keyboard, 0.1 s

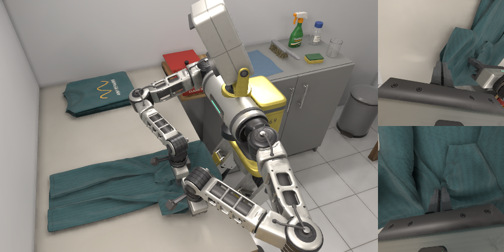R -46 948 705, 0 100 0, -33 0 94, 5. L 2 867 549, -9 97 24, -32 -26 91, 3. Base. Camera 1748, -1 68 73, 100 1 0

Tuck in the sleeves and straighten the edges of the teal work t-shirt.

R> w1 L> x3
